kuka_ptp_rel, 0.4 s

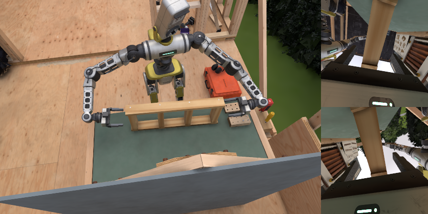R joints 17 77 -32 71 164 -90 72, 387 -384 170, 17 98 -15, -99 17 0, 100. L joints 66 40 -68 27 152 -112 72, 502 291 171, -16 -98 -15, 99 -17 0, 100. Torso joints 467. Base. Camera 1069 -250 1317, -51 9 -85, 24 97 -4

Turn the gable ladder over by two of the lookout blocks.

R: PTP_REL {A1 -5.67, A2 -7.46, A3 6.51, A4 4.16, A5 -2.11, A6 4.59, A7 0.89}
L: PTP_REL {A1 -11.71, A2 -0.07, A3 14.53, A4 13.37, A5 -3.48, A6 7.76, A7 4.10}
